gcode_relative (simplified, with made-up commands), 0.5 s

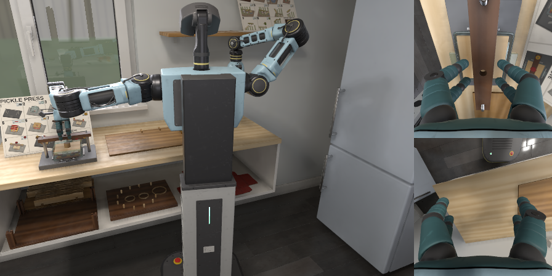R 348 -218 317, 0 0 -100, 0 100 0, 112, tips 19 -66 131, 19 66 131, -19 66 131, -19 -66 131. L 274 627 129, 0 0 -100, 98 22 0, 47, tips 18 32 131, 19 -32 131, -19 -32 131, -19 32 131. Base. Camera -1122 173 656, 91 -15 -38, -16 -99 1

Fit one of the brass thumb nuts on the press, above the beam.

T2 G91 G1 X-0.2 Y-0.5 Z30.2 A0.0 B0.0 C0.0 S32.1
T2 M100 (thumb) 0.0 -8.3 -0.1
T2 M100 (index) 0.0 7.7 0.0
T2 M100 (middle) 0.0 7.3 0.0
T2 M100 (ring) 0.0 -7.3 0.0
